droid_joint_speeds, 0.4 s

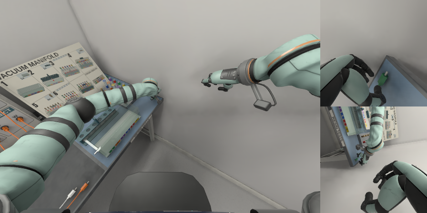R joints 61 82 -30 137 99 -80 23, 425 -200 1124, 45 -22 -87, 44 90 0, 14, tips 14 21 91, 14 58 92, 6 36 62. L joints 71 26 -69 72 56 -71 52, 615 37 873, 15 28 -95, -85 53 2, 13, tips 14 -21 90, 14 -58 92, 5 -36 62. Torso joints 269. Base. Head 0 46. Camera 124 -1 1390, 62 0 -78, 0 -100 0

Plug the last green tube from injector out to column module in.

[0.00, 0.00, 0.00, 0.00, 0.00, 0.00, 0.00, 0.83, 0.000, 0.000, 0.000, 0.000, 0.000, 0.000, 0.000, 0.000, 0.000, -0.06, -0.05, -0.03, -0.08, -0.09, 0.11, -0.04, 0.83, 0.000, 0.000, 0.000, 0.000, 0.000, 0.000, 0.000, 0.000, 0.000, 0.000, 0.000, 0.000, 0.000, 0.00, 0.00]
